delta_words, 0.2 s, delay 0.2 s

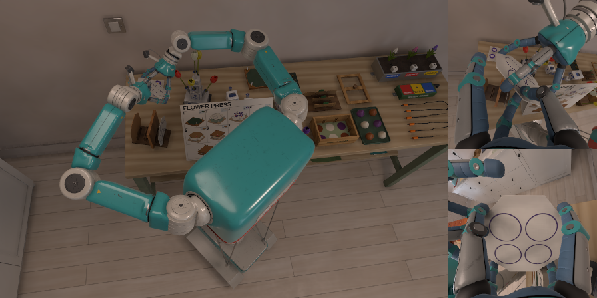R -237 1005 769, -52 69 -51, 50 73 47, 126, tips 0 -72 123, 74 0 122, 0 75 122, -74 0 122. L -250 962 726, 18 70 69, 53 -66 53, 0, tips 0 3 121, 76 0 122, 0 -5 122, -76 0 122. Base. Camera 1390, 4 89 45, 100 -4 0

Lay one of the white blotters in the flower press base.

R up 1 close 10t500507503i489500504m500489504r510500504 L right 0 open 1t500474477i499500500m500537460r500500500
